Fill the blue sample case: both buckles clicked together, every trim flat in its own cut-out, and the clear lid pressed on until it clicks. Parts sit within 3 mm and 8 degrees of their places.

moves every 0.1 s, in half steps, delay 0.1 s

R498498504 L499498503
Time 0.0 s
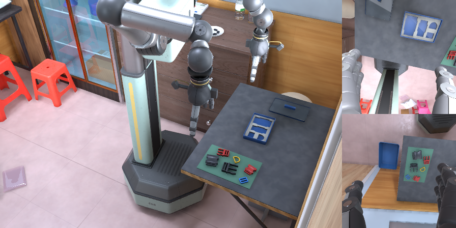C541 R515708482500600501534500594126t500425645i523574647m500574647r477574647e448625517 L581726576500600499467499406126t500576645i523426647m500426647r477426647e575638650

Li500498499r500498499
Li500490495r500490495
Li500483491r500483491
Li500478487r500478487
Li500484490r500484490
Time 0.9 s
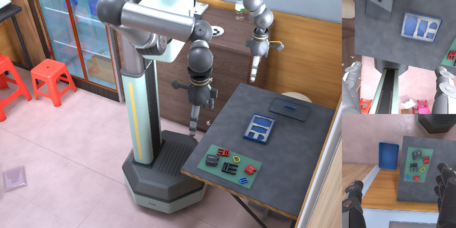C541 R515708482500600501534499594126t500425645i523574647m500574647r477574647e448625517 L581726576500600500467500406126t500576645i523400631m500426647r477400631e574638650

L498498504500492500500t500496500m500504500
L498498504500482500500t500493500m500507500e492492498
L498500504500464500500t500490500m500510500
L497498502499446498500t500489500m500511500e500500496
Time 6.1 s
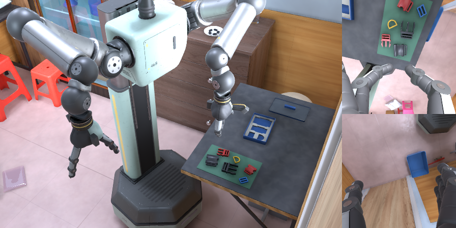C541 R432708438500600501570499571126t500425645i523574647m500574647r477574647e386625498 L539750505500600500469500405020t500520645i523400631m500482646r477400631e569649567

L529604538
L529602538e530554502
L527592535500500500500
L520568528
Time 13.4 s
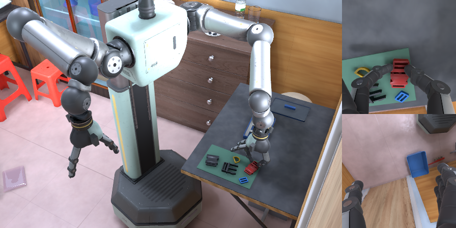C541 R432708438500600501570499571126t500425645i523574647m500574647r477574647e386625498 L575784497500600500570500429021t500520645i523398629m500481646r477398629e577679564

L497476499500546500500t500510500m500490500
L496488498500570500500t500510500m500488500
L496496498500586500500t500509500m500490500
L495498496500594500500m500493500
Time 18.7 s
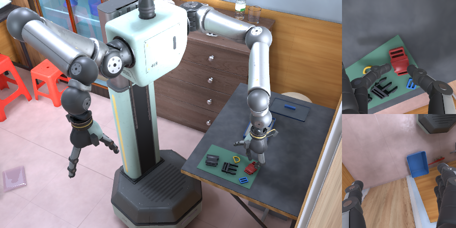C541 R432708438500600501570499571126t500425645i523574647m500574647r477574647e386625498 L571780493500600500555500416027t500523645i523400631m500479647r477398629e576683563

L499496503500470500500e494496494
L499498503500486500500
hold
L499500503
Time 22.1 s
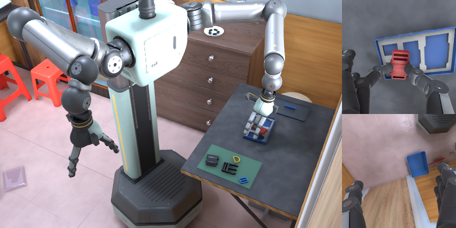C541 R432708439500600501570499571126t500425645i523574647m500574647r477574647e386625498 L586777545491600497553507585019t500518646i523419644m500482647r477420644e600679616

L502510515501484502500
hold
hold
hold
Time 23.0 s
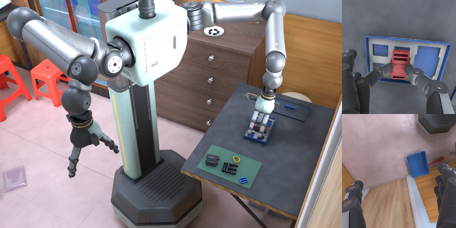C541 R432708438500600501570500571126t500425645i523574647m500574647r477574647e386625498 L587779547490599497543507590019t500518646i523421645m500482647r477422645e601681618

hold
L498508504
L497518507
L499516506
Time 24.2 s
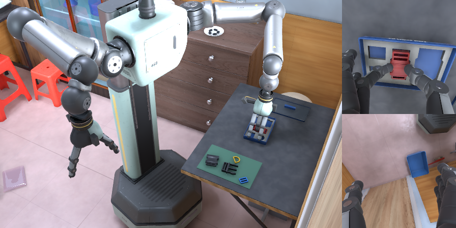C541 R432708438500600501570499571126t500425645i523574647m500574647r477574647e386625498 L587783548496600494543507590019t500518646i523421645m500482647r477422645e601683618

hold
hold
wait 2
Lt500491496i500494497m500514494r500494497
Lt500499498i500484490m500505497r500486492
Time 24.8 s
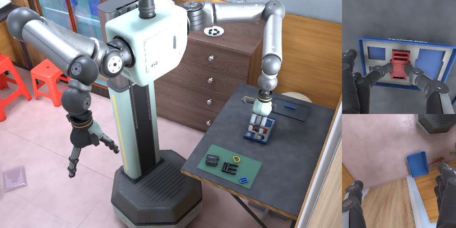C541 R432708438500600501570499571126t500425645i523574647m500574647r477574647e386625498 L587784548497600494543507590019t500518645i523421645m500482647r477422645e601683619

Lt500504499i500483489m500498499r500481489
Lt500504500i500487491m500497500r500484490
Lt500504500i500489492r500489492
L498496501r500492493
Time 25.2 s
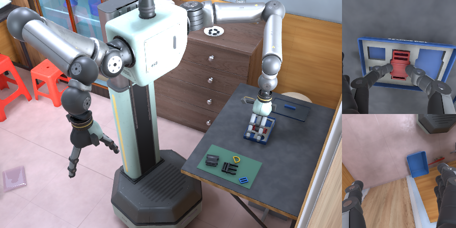C541 R432708438500600501570499571126t500425645i523574647m500574647r477574647e386625498 L587784548496600494543507590024t500521645i523404634m500480647r477403634e601683619

L497482499t500505500i500494495m500496500
L492470491r500496497
L476472470501498497500t500503500
L456482445e491488430
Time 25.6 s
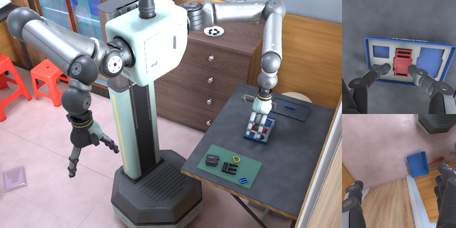C541 R432708439500600501570500571126t500425645i523574647m500574647r477574647e386625498 L585779545497600494543507590032t500526645i523398629m500476647r477397628e600681616

L435492420503496498500e483492399
L425500408504494500500e471500381
L420500401504494500500e461502375
L418500401502494499500e448488374
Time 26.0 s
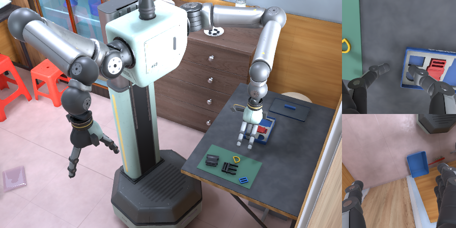C541 R432708438500600501570500571126t500425645i523574647m500574647r477574647e386626499 L569779525498600497539504592032t500526645i523398629m500476647r477397629e594680591

L420500404502496499500e439490382
L423500405502496499500e428500387
L423502405503494498500e420510392
L430498412e416498406
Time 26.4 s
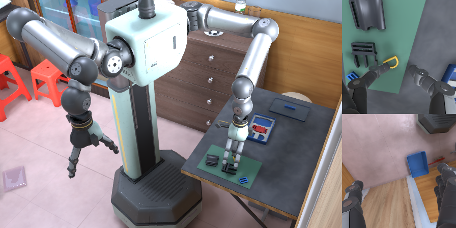C541 R432708438500600501570500571126t500425645i523574647m500574647r477574647e386625498 L552779504499600499536501593032t500526645i523398629m500476647r477397629e579679567

L446500437500498500500e431490433
L465498460499498498500e451494457
L486498485e474502478
L496498498e490500492
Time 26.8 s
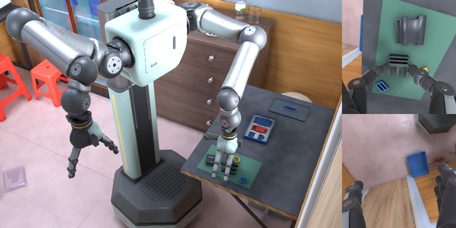C541 R432708438500600501570499571126t500425645i523574647m500574647r477574647e386625498 L544779493500600500534500594032t500526645i523398629m500476647r477397629e568678556

Le500500500
hold
L501500502
L501506502500498500500
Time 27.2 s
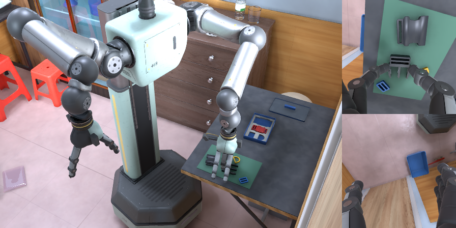C541 R432708438500600501570499571126t500425645i523574647m500574647r477574647e386625498 L544779493500600500534500594032t500526645i523398629m500476647r477397629e568678557

L501514502
L499520503
L499522503t500498500m500502500
L499514503t500495500m500505500
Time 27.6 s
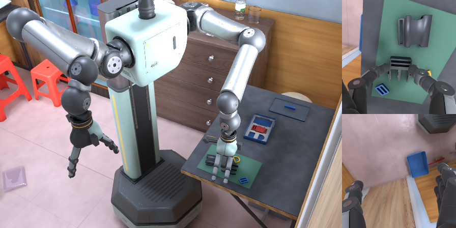C541 R432708438500600501570499571126t500425645i523574647m500574647r477574647e386625498 L544784493500600500534500594032t500526645i523398629m500476647r477397629e568681556

L501504502
Lt500495500m500505500
Lt500495500m500506500
L500502504t500495500m500506500
Lt500499500m500507500
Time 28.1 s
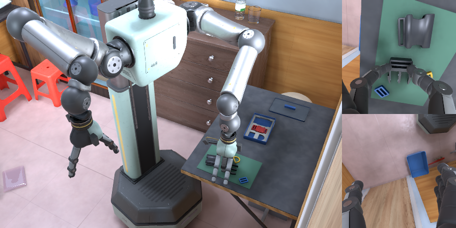C541 R432708438500600501570499571126t500425645i523574647m500574647r477574647e386625498 L544784493500600500534500594026t500523645i523398629m500479648r477397629e568681556

Lm500508499
hold
L500496504t500499499m500509498
L502484506
L502468506500502500500t500497499m500505498
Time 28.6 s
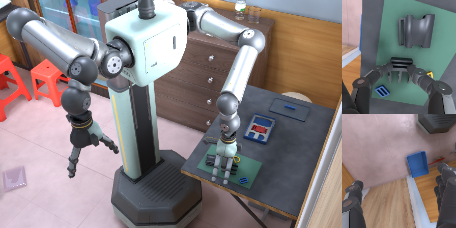C541 R432708438500600501570499571126t500425645i523574647m500574647r477574647e386625498 L544783493500600500534500594024t500525646i523398629m500483648r477397629e568680556

L498456508500506500500t500491498i500502502m500510496r500502502
L493466519500522500500t500487496i500505504m500517493r500505505
L492480531500542500500t500484495i500506505m500521491r500506505
L490492547500564500500i500506505r500507506e514470517
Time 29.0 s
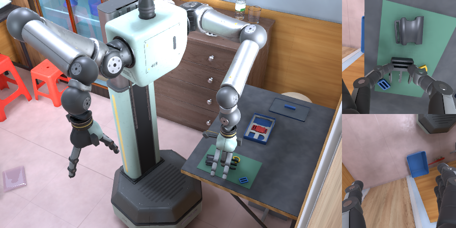C541 R432708438500600501570499571126t500425645i523574647m500574647r477574647e386625498 L543776496500600500545500589024t500525646i523400631m500483648r477400631e571675559

L485496559501580502500i500506505r500506505e517466523
L482498564501588502500i500507505r500506505e517472523
L480498565500592500500i500507505r500507505e513472520
L482500564500592500500i500507504e510470520
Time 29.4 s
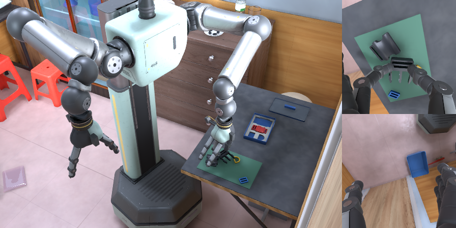C541 R432708438500600501570499571126t500425645i523574647m500574647r477574647e386625498 L540776508500600500588500547024t500525646i523407637m500483648r477407637e574668564

L483500563500588500500i500507504e506472517
L486504556500576500500i500507504r500503502
L487510544501560502500i500507504
L493518526501536502500i500507504
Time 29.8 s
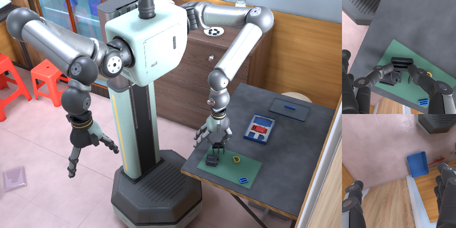C541 R432708438500600501570499571126t500425645i523574647m500574647r477574647e386625498 L536776520500600499599500488024t500525646i523415642m500483648r477411640e576663568

L496520512500516500500
L499512506
hold
hold
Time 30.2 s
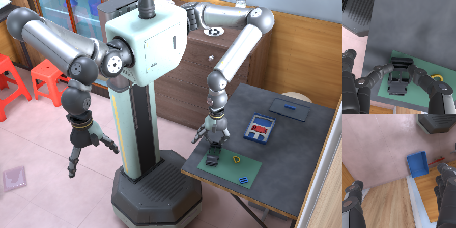C541 R432708438500600501570499571126t500425645i523574647m500574647r477574647e386625498 L535780522500600500597500476024t500525646i523421645m500483648r477413641e576665567

hold
L497502502
L493506500
L493508500
L496510500
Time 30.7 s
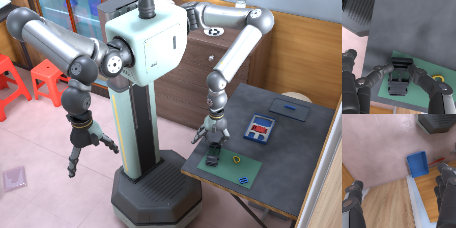C541 R432708438500600501570499571126t500425645i523574647m500574647r477574647e386625498 L534781522500600500597500476024t500525646i523421645m500483648r477413641e576666566

L499510503
L499510503
L499506503
L501502502
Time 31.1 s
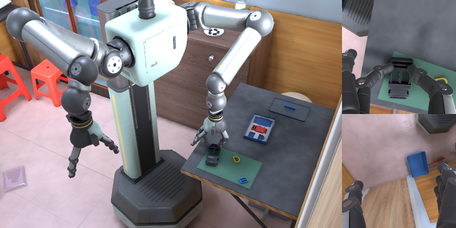C541 R432708438500600501570499571126t500425645i523574647m500574647r477574647e386625498 L534783522500600500597500476024t500525646i523421645m500483648r477413641e576668565

L500500500
L498500497
L495500489
L495500484
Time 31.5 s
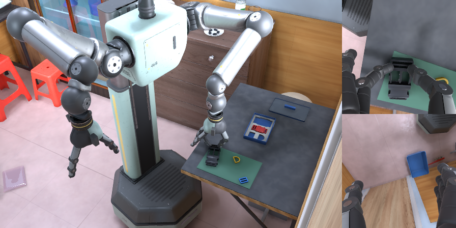C541 R432708438500600501570500571126t500425645i523574647m500574647r477574647e386625498 L534783521500600500597500476024t500525646i523421645m500483648r477413641e575668565

L494500480
L494500480
L494500480
L495500482
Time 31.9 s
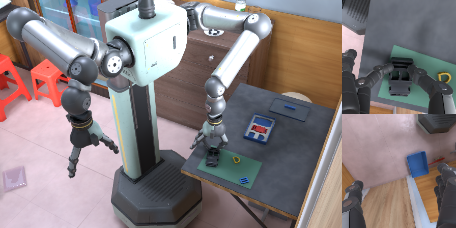C541 R432708438500600501570499571126t500425645i523574647m500574647r477574647e386625498 L533783516500600500597500476024t500525646i523421645m500483648r477413641e572669562

L497500488
L498500494t500485495i500501500m500521491
Lt500489496i500495497m500515493r500496497
L500500500t500495498i500486492m500503497r500493495
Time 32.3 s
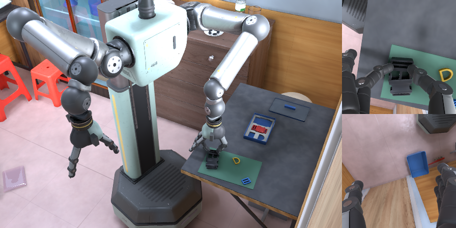C541 R432708438500600501570499571126t500425645i523574647m500574647r477574647e386625498 L532783514500600500597500476024t500525646i523422645m500483648r477413641e571669561

Lt500500499i500482489m500495499r500487490
Lt500501499i500483489m500494499r500488490
Lt500502500i500488491m500494500
Li500492493m500496500r500495496
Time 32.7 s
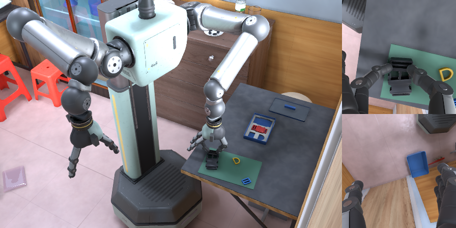C541 R432708438500600501570499571126t500425645i523574647m500574647r477574647e386625498 L532784513500600500597500476028t500524645i523404634m500478646r477401632e571669561

Lm500499500
L499496503500502500500t500502500m500498500
L500486500500512500500t500505500m500495500e492482498
L500476500500526500500t500509500i500499500m500492500
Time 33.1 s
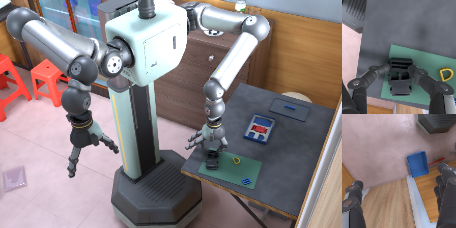C541 R432708438500600501570499571126t500425645i523574647m500574647r477574647e386625498 L532783513500600500597500475033t500526645i523398629m500475647r477397629e571668561

L501480497500552500500t500511500m500489500
L501490494500574500500t500512500m500488500
L502496492500586500500t500513500m500488500
L500496493500594500500e470472486
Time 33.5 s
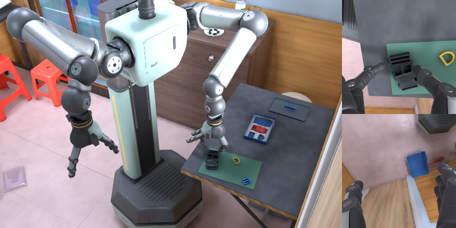C541 R432708438500600501570499571126t500425645i523574647m500574647r477574647e386625498 L532780512500600500577500437055t500536645i523397629m500464647r477397629e568662560

L500496493500596500500
L500496493500592500500
L502496492500590500500
L501496494500582500500e491498494
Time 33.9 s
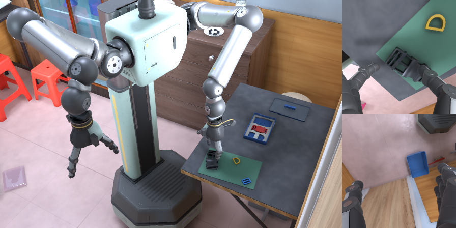C541 R432708438500600501570499571126t500425645i523574647m500574647r477574647e386625498 L532779510500600500518500402069t500544645i523397629m500458647r477397629e562657558

L500498496498562501500
L502500499498538501500
L500498500500520500500
L499498503
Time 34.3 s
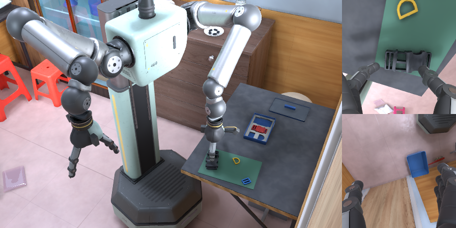C541 R432708438500600501570499571126t500425645i523574647m500574647r477574647e386625498 L533779508500600500477500403069t500544645i523397629m500458647r477397629e561656557

L499498503
hold
Lt500502500m500498500
L499500498500496500500t500505500m500495500
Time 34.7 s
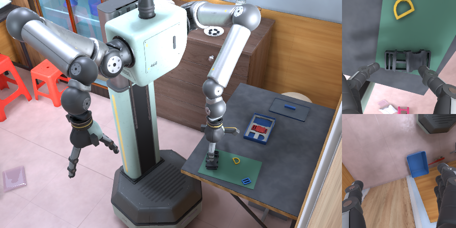C541 R432708438500600501570499571126t500425645i523574647m500574647r477574647e386625498 L532779508500600500476500403069t500544645i523397629m500457647r477397629e561656557

L497500492500492500500t500507500m500493500
L495500489500490500500
L495500489500490500500
hold
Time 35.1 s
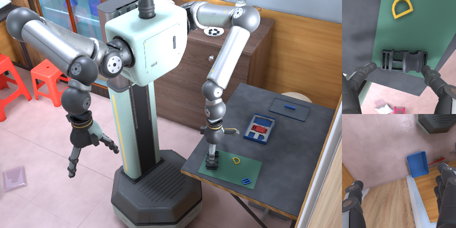C541 R432708438500600501570499571126t500425645i523574647m500574647r477574647e386625498 L532780506500600500483500402082t500550645i523397629m500451647r477397629e560658556

L500498500
hold
hold
L499506503
L499514503e508522497
